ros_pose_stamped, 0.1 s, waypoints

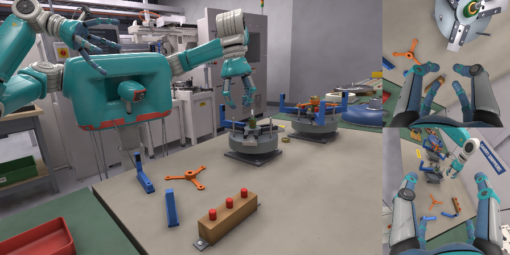R 367 -80 399, 40 79 -46, 85 -51 -15, 126, tips 0 -73 123, 72 0 123, 0 72 123, -72 0 123. L 564 222 215, 10 2 -99, -23 97 0, 39, tips 0 26 123, 26 0 123, 0 -26 123, -26 0 123. Base. Camera 1048 -187 330, -86 44 -27, 47 88 -9
right_pose: {position: {x: 0.3670, y: -0.0799, z: 0.3990}, orientation: {x: -0.763, y: -0.386, z: -0.416, w: 0.308}}
right_gripper: {position: 0.1261}
right_thumb: {thumb_x: 0.0000, thumb_y: -0.0725, thumb_z: 0.1232}
right_index: {index_x: 0.0724, index_y: 0.0000, index_z: 0.1233}
right_middle: {middle_x: 0.0000, middle_y: 0.0724, middle_z: 0.1233}
right_ring: {ring_x: -0.0724, ring_y: 0.0000, ring_z: 0.1233}
left_pose: {position: {x: 0.5638, y: 0.2220, z: 0.2152}, orientation: {x: -0.117, y: 0.992, z: 0.005, w: 0.050}}
left_gripper: {position: 0.0385}
left_thumb: {thumb_x: 0.0000, thumb_y: 0.0259, thumb_z: 0.1233}
left_index: {index_x: 0.0258, index_y: 0.0000, index_z: 0.1233}
left_middle: {middle_x: 0.0000, middle_y: -0.0260, middle_z: 0.1232}
left_ring: {ring_x: -0.0262, ring_y: 0.0000, ring_z: 0.1232}
base: {forward: 0.0000, left: 0.0000, turn_left: 0.000}

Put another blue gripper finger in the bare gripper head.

right_pose: {position: {x: 0.3670, y: -0.0799, z: 0.3990}, orientation: {x: -0.763, y: -0.387, z: -0.416, w: 0.308}}
left_pose: {position: {x: 0.5637, y: 0.2224, z: 0.2150}, orientation: {x: -0.112, y: 0.992, z: 0.006, w: 0.052}}
left_gripper: {position: 0.0396}
left_thumb: {thumb_x: 0.0000, thumb_y: 0.0261, thumb_z: 0.1232}
left_index: {index_x: 0.0252, index_y: 0.0000, index_z: 0.1233}
left_middle: {middle_x: 0.0000, middle_y: -0.0261, middle_z: 0.1232}
left_ring: {ring_x: -0.0263, ring_y: 0.0000, ring_z: 0.1232}
base: {forward: 0.0026, left: 0.0108, turn_left: -0.227}
